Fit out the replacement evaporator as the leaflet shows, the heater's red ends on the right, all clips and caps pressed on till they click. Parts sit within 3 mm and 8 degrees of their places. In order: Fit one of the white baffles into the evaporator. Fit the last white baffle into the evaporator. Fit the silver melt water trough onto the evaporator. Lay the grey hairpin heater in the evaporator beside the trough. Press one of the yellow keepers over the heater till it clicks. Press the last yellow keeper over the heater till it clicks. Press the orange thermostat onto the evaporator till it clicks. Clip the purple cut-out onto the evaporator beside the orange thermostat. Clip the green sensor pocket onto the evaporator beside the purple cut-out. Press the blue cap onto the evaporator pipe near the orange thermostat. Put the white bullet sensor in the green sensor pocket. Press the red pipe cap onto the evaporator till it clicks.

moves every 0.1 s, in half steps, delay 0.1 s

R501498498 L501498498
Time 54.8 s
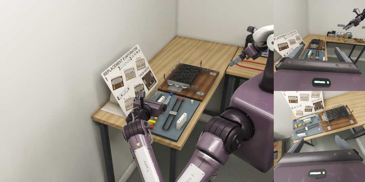C533 R618668568444573539563506578110e722643514 L517674508541507591591502459110e517694377

L489498488
L471500472
L455500458
L441500447
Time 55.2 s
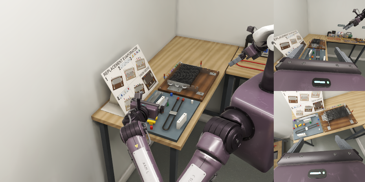C533 R618668569444573539563507578110e721643515 L513674504541507591591502459110e517693376

L436498444
L438498446
R503500499 L448498454
L457500463
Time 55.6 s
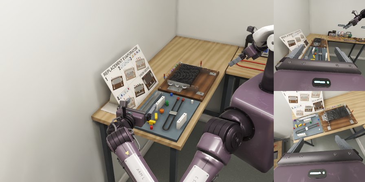C533 R618668568444573539563506578110e721643515 L499674492541507591591502459110e519691372

L474500475
L491498489
hold
hold
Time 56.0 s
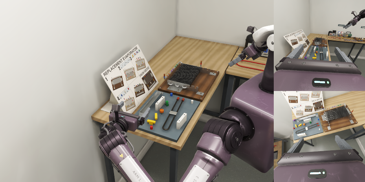C533 R618668568444573539563506578110e722643515 L494674488541507591591502459110e519689371

hold
hold
hold
L505498497
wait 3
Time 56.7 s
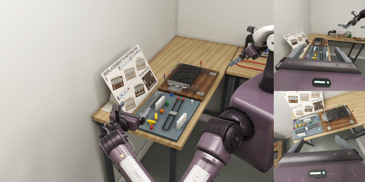C533 R618668568444573539563506578110e722643515 L495673488541507591591502459110e519689371

R503494499 L501494498
R501480498e499482502 L501480498e499482502
R501464498e499464502 L503464499e499466502
R503454497e499458504 L503452499e497458501
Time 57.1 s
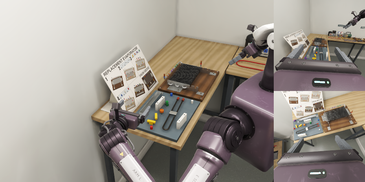C533 R618665568444573539563506578110e721641515 L494670488541507591591501459110e519687371

R503452497e498462506 L503452499e497460501
R503458499e498462506 L503456499e497460501
R503460499e499462504 L503460499e500460500
R503462499e500460500 L501464498e500460500
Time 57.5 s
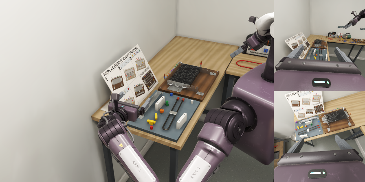C533 R618655568444573539563506578110e721632515 L495661488541507591591502459110e519679371

R501474498e502462494 L501474498e503462499
L503488497
hold
hold
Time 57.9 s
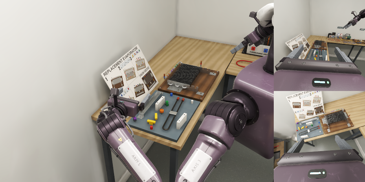C533 R618651568444573539563506578110e721625514 L495656488541507591591502459110e519671371

hold
R503498499
B500499501
B500494507
L503498499 B500485518
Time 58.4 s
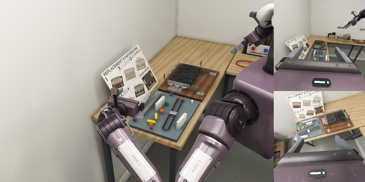C533 R618651568444573539563506578110e722625515 L494656488541507591591502459110e519672371

B500475529
B501466539
B501459548
B502452556
